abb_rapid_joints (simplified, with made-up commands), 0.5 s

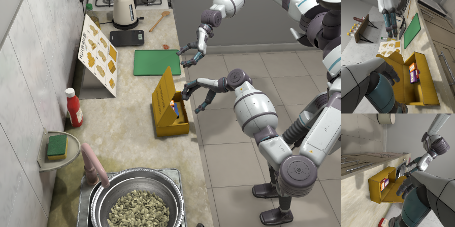R joints 103 79 -96 126 96 -18 -90, 646 -237 1103, 86 15 -49, -22 97 -8, 66, tips 21 14 153, 30 101 155, 6 101 155. L joints 81 48 -73 133 25 -68 14, 635 57 1070, 60 22 -77, -48 87 -12, 66, tips 21 -15 153, 30 -101 155, 6 -101 155. Torso joints 515. Base. Camera 842 1146 2112, -7 -70 -71, -100 9 1
T_ROB_R: MoveAbsJ [102.9,79.1,-96.3,125.6,96.3,-17.9,-90.4], v10, fine, tool0;
T_ROB_R: g_MoveTo 66.3;
T_ROB_R: Set_thumb [20.9,14.1,153.3];
T_ROB_R: Set_index [29.6,100.7,154.8];
T_ROB_R: Set_middle [5.7,100.9,154.7];
T_ROB_L: MoveAbsJ [80.8,48.0,-72.7,132.8,25.1,-68.4,14.3], v10, fine, tool0;
T_ROB_L: g_MoveTo 65.5;
T_ROB_L: Set_thumb [21.4,-15.2,153.3];
T_ROB_L: Set_index [29.6,-101.2,154.6];
T_ROB_L: Set_middle [6.3,-101.1,154.5];
Set_torso [515.1];
Set_base [0.0,0.0,0.0];

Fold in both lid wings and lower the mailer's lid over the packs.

T_ROB_R: MoveAbsJ [104.5,72.8,-99.3,125.8,78.1,-16.2,-71.8], v150, fine, tool0;
T_ROB_R: g_MoveTo 65.8;
T_ROB_R: Set_thumb [20.9,13.6,153.1];
T_ROB_R: Set_index [29.3,100.9,154.2];
T_ROB_R: Set_middle [5.8,100.8,154.6];
T_ROB_L: MoveAbsJ [83.6,56.0,-76.9,133.1,27.4,-49.7,-5.0], v80, fine, tool0;
T_ROB_L: g_MoveTo 65.6;
T_ROB_L: Set_thumb [21.3,-15.2,153.5];
T_ROB_L: Set_index [29.6,-101.4,154.6];
T_ROB_L: Set_middle [6.3,-101.1,154.6];
Set_torso [516.0];
